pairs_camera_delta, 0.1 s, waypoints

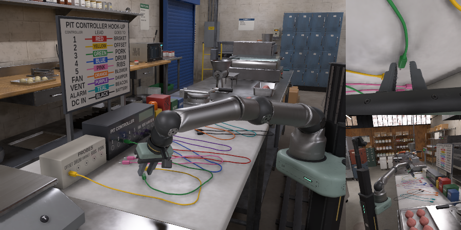R -92 188 1025, -35 73 59, -86 0 -51, 22. Camera 478, 1 -97 -26

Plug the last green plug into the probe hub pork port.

position x=-2 y=+8 z=+5 rotation rx=+0.1 ry=+0.0 rz=+0.0
